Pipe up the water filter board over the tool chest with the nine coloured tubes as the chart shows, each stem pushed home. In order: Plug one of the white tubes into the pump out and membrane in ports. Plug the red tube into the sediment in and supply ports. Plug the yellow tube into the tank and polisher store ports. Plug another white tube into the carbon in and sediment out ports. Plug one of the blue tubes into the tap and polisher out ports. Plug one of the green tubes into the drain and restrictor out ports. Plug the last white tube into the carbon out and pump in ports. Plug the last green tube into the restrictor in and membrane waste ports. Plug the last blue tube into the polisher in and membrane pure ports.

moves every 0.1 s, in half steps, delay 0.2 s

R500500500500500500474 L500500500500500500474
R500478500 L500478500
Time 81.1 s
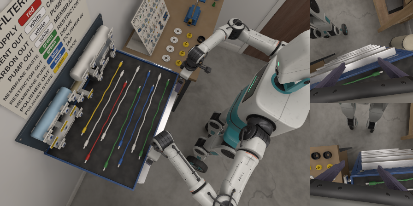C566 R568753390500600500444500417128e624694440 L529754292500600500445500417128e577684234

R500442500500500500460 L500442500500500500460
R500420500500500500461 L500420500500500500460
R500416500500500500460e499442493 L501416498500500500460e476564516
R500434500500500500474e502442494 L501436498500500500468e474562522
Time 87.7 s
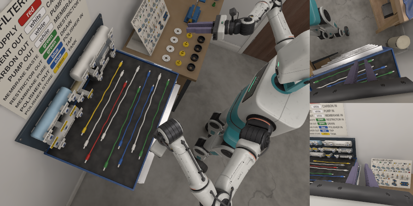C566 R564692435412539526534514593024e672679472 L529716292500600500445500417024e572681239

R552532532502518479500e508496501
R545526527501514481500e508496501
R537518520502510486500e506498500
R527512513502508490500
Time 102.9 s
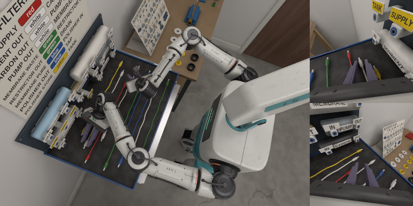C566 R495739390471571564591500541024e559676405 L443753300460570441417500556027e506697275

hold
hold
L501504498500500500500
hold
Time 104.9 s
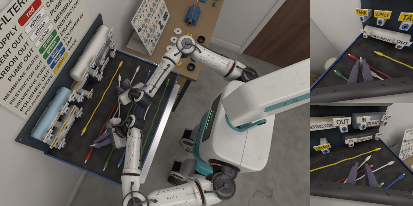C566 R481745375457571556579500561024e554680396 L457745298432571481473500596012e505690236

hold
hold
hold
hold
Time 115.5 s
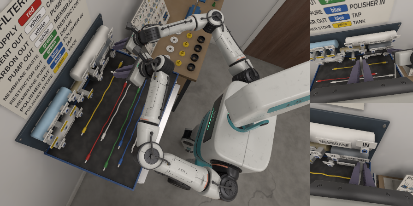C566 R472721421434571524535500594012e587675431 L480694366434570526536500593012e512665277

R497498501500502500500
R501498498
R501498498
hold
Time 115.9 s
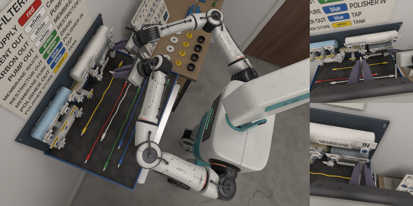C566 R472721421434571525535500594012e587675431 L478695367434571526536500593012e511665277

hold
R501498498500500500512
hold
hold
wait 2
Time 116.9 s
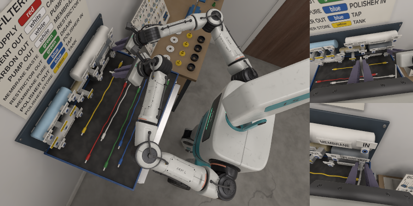C566 R472721421434571525536500593024e587675431 L478695366434571526536500593012e511665277

R577444471 L522498546533500488500
R585450468 L520498545533500488500
R590456466 L520498545533500488500e492520492
R594468466 L520498545533500488500
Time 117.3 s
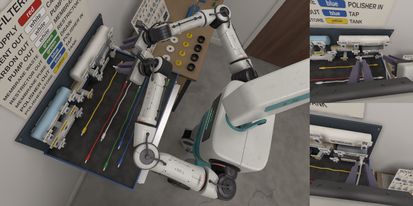C566 R485711416434570525536500593024e596670434 L482695375440569540535478591012e510669277

R599480465 L518498544533500488500
R600496468499502497500 L520498545534502486500
R599512470498504495500e551500508 L520498545534502486500
R594534472498508490500 L520498545533500488500
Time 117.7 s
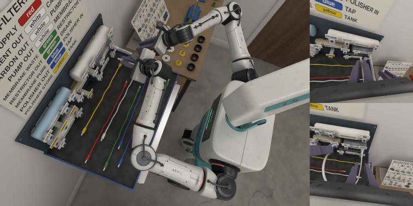C566 R506703409433570525535500593024e609669438 L487694385446562556531453582012e508674276

R583558478497512486500 L519498547535500489500
R569580485497516481500 L510506558531500489500
R555594493497520477500 L496516576524500490500
R549598497495520476500e473506497 L483522582516500494500
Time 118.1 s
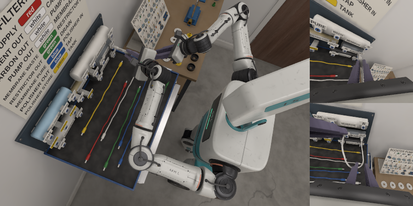C566 R526710403439574528541499591024e617670439 L491694395452550572526430567012e507683277

R549598497495520476500 L471526575507500499500
R538574496497516481500 L463524558
R517534496 L458520539
L466514520
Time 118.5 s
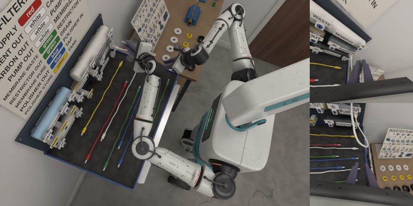C566 R538731402457584534554494584024e612672439 L488698412454544577522421558012e511689288

L484506506
hold
hold
hold
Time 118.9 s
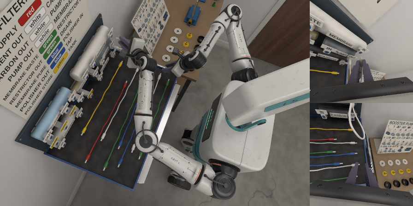C566 R540735401461585534556492582024e610673439 L481701417454544578522421557012e514690292

hold
L484498506504500500500
L470496514507500499500
L473498513505500498500
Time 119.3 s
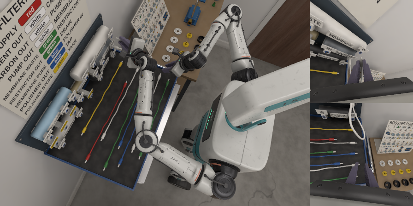C566 R540735401461585534556492583024e610673439 L481701418454543578522421557012e514690292

L482500508
L490500504
L490498502
hold
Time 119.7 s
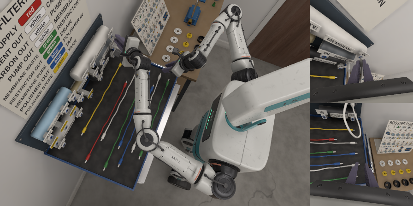C566 R540735401461585534556492583024e610673439 L476701420454542579521419555012e515691294

L495498502
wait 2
L487498505
L482498506
L484498506
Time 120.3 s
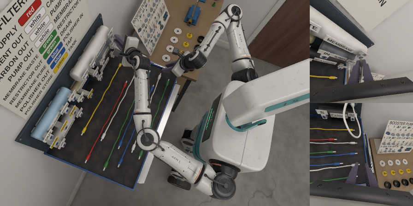C566 R540735401461585534556492583024e610673439 L475701420455542579521419555012e515690294

hold
hold
hold
hold
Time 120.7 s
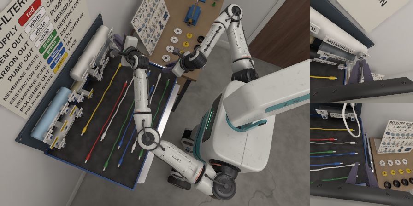C566 R540735401461585534556492583024e610673439 L474701420455542579521419555012e515690295

L477504499501496503500
L460510496503494503500
L438516494502492505500
L416520493500488504500
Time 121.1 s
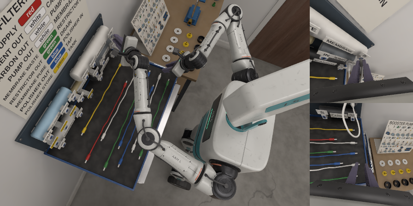C566 R541735401461585534556492583024e610673439 L474701420455542579521419555012e515690295

L412522493
R490506502499500497500 L422520489
L451512493497488503500
L479504498497492501500
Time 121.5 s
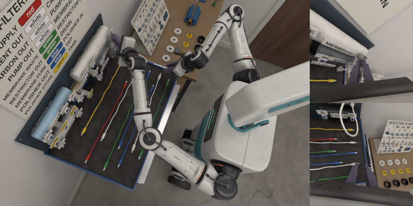C566 R542735401461585534556493582024e610673439 L472701421457540581522418553012e516691295

L492500499497494501500
R497500501 L499498502
L500498500
hold
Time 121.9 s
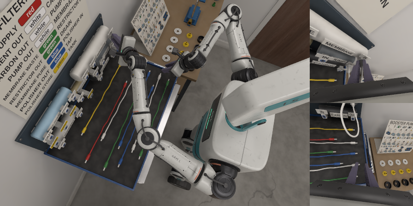C566 R540735401461586534556492583024e609673439 L472701421456541579521419554012e515691295

L500498500500500500500
hold
hold
L500498500500500500512
hold
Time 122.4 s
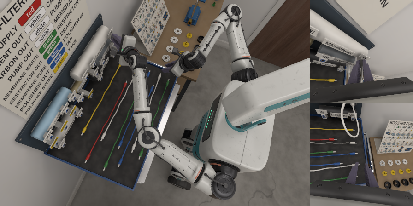C566 R540735401461586534556492583024e610673439 L472701421455542579521419555012e516690296

hold
hold
R494500498502502501500 L504498495
R470502483502512505500 L519486469
R443506465505524509500 L534472440e464492440
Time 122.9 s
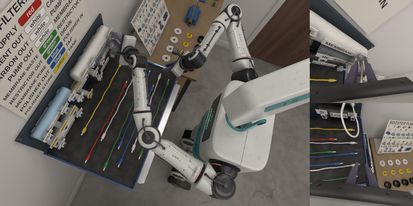C566 R540735401461586534556492583024e610673439 L472701421455542579521419555024e516690296

R430506455509528510500 L540462419e462486426
R430504455508528512500 L538460410498498499500
R433504457507528514500 L519470404490494498500
R433506459508526512500 L495482398484488498500
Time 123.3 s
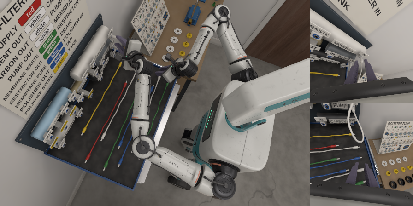C566 R529736395463582543568492573024e590669431 L479695410454541579521419555024e510689285

R431506458508526512500e415492417 L476494392480482496500
R432506456508528512500e426482408 L467500393477480497500
R432504456507528514500e434490403 L465502392477480497500
R436504460506524511500e447498409 L465504392477480497500
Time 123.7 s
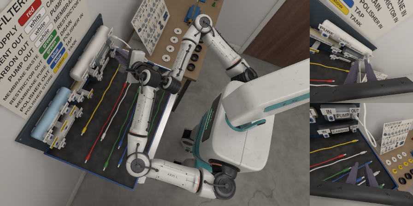C566 R514738386467576556583495556024e568668414 L479690387448549570515425564024e505684270

R461504475504514506500e471500445 L466508395476480496500
Re494498484 L468514396476480496500
R501500503499498502500 L471524397475478498500
L473536400473478497500
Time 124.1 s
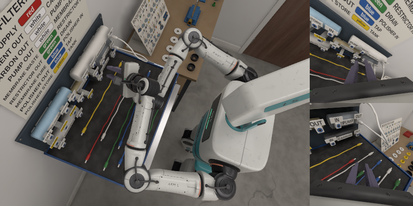C566 R502739377472571565592499540024e557667395 L471691364440561552503436577024e504678259

L474548402476478496500
L478556406476478496500
L482564412476478496500
R500500500 L485570418476478496500
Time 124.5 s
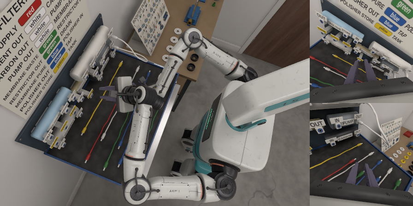C566 R502739377471571565591500541024e557667395 L465699341435569530489452587024e504677250

L486574418475478498500
L488574419475478498500
L488574419476478496500
L487574421477478497500e500518485
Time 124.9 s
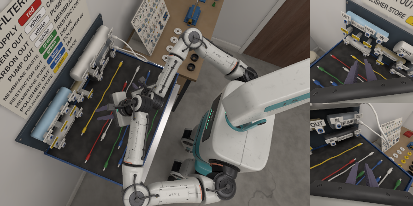C566 R502739377471571565591500541024e557667395 L462714322433574506473469591024e504681245

L487576421477478499500e501506487
L487574421476478496500e500504494
L487572421476478496500e500512496
L490570426479480498500e500514496
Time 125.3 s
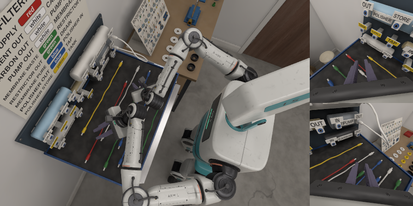C566 R502739377471571565591500541024e557667395 L459731304435574481457486589024e504685242

L493542454487488499500e500504500
hold
hold
L501498503
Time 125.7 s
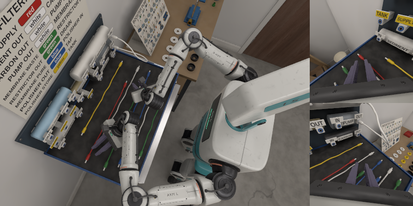C566 R501739377471571565591500541024e557667395 L456745289441571462445500584024e504687241

hold
hold
L492504494500486500500e498494521
L480508490500470500500e496490542
L477508488500464500500e497488544
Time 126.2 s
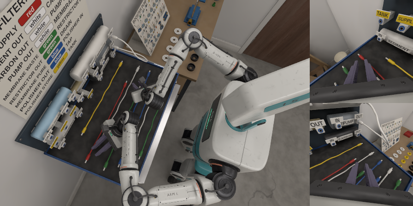C566 R502739377471571565591500541024e557667395 L457744290441571462445500584024e504687241

L478508486500464500500e499488545
L479508487500464500500e499498549
L479508489500464500500
L479508489500466500500
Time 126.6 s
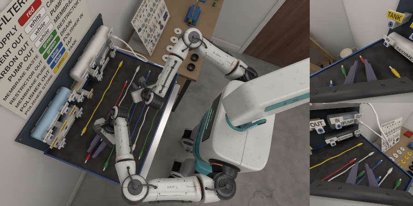C566 R502739377471571565591500541024e557667395 L452746287453571447426500567024e503684251

L481510488500468500500
L488524493502480501500
L496538498
L498526499499500502500
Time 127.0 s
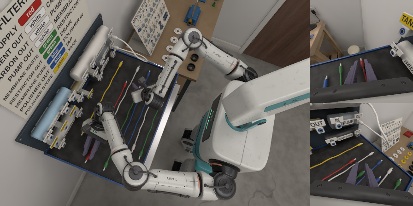C566 R502739377471571565591500541024e557667395 L448748284469571437411501545024e503687262

hold
hold
hold
L498504499500502500476
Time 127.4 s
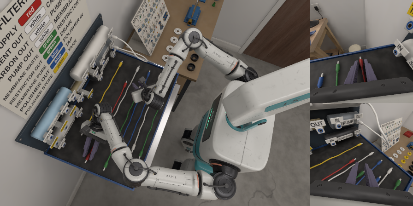C566 R502738377471571565591500541024e557667395 L447753284470571436409500542024e504690263

hold
hold
hold
hold
hold
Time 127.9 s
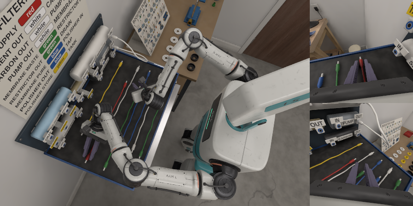C566 R502739377471571565591500541024e557667395 L447753284470570436409500542024e504690263

hold
hold
L501486498503508499500
L503472499503520499500
L504474500500528500500
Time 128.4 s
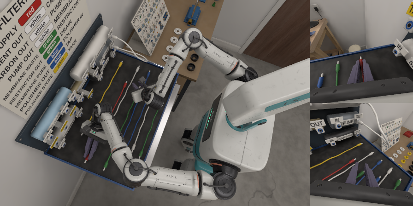C566 R502739377471571565591500541024e557667395 L447753284470570436409500542012e504690263

L508486501498532499500
L508494501500534500500
R497502497500498500500 L506494500500534500500
R481508479500488500500 L508494501500534500500e505482452
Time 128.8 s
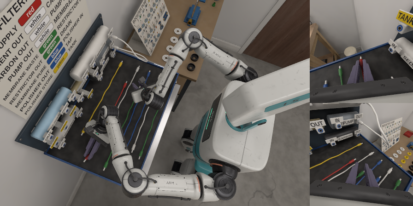C566 R502739377471571565591500541024e557667395 L448748284458571443420500560012e503686254

R463514463500476500500 L508496501501534498500e507482453
R458516456500472500500 L508496501501532498500
R456518454500472500500 L508494501500532500500
R456518454500470500500 L507494503500534500500
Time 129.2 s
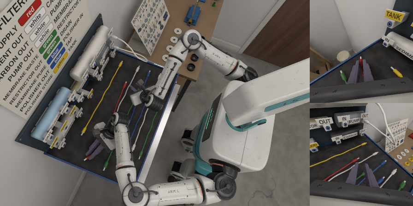C566 R497740373465571562587500549024e556668393 L450747284444571457439500579012e504683242

R459516457500472500500 L508496501498534499500
R476510475499484502500 L508494501500534500500
R492504492499494502500 L507494503500532500500
L506496502500520500500
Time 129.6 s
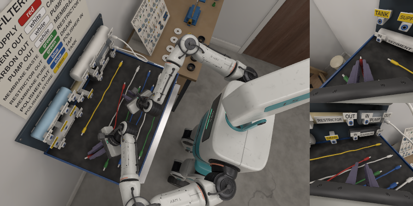C566 R488744363453571553575499567024e553671389 L452746285435571472461500592012e506681231

hold
hold
hold
hold
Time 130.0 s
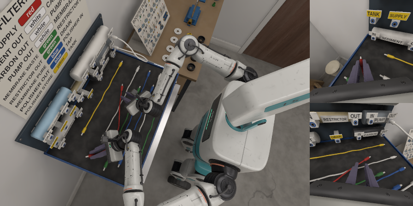C566 R487744362451570552573500569024e553671389 L453745285431571483476500597012e509681224

R495502511500516500500
R491506522500532500500
R489508526500536500500
R489506526500536500500
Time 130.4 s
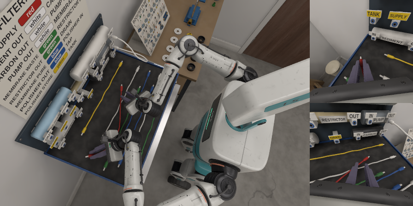C566 R487745363454570554576500565024e553672388 L453745285431571483476500597012e509681224

R491506527500534500500
R491506527500534500500e489518465
R489506526500536500500e490520461
R489506526500536500500e489528459
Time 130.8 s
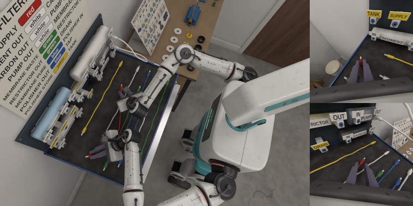C566 R484746369471571564591500541024e550677381 L453745285431571483475500597012e509681224

R489506526500536500500e491530453
R491506522501532503500
R495510513501518503500
R498516506500506500500
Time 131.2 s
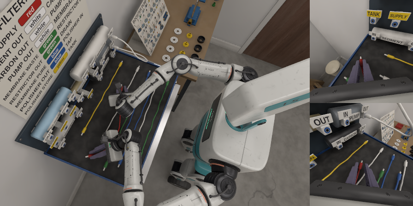C566 R482748375491571570599499514024e547683372 L453745285431571483475500597012e509681224

R499522502
R500526500
R498516499
hold
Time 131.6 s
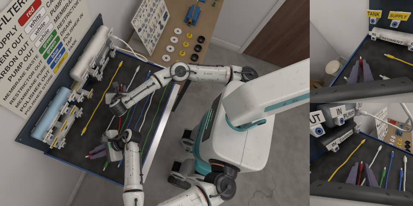C566 R481751377497571570600499505024e547687367 L453745285431571483475500597012e509681224

hold
R500504500500500500476
hold
hold
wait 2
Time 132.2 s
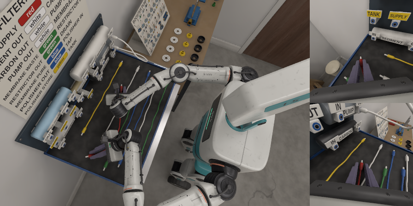C566 R481753377496570571600500505024e547688367 L453745285431571483475500597012e509681224

hold
hold
hold
R501474492498488499500 L507494503500514500500
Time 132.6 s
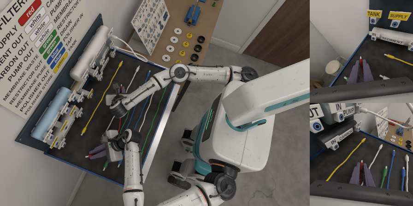C566 R481753377496570571600500505011e547688367 L453745285431571483475500597012e509681224

R504446480498474499500 L513488505500526500500
R500434470500468500500 L509486504500528500500
R492442458500466500500 L503490503500528500500
R483452452500464500500 L495494502500530500500
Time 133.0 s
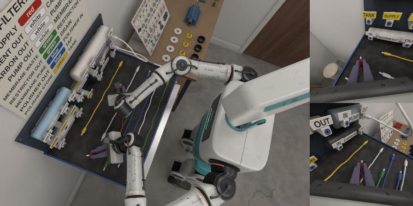C566 R482745374487571569598500519011e547682372 L455743286430571491488500599012e511680220

R478458448500462500500e508462501 L489494500500530500500
R476462444500462500500e508466497 L490496498500528500500
R476464444500462500500e507472499 L490498498500528500500
R476464444500462500500e508474501 L487496499500528500500
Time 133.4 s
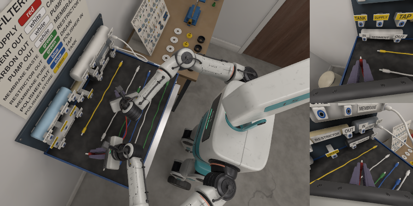C566 R478735363468571563589500546011e549673374 L453742286429571507510500599012e516681210

R477464445500462500500e507476503 L482496501501528498500
R477464445500462500500e507478503 L464496509503522499500
R476464444500462500500 L446498516502516501500
R476464444498462499500 L442500519
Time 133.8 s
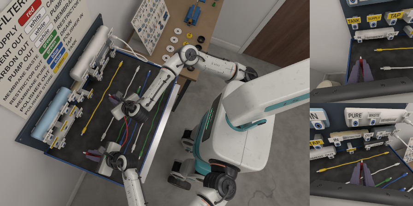C566 R473727350451570551572500570011e551667374 L449741286433571522531500595012e522682203

R477462445498462499500 L449498518e479488530
R478464443500462500500 L456498516
R479466446500464500500 L462498514499502502500
R487478469499478502500 L477502508
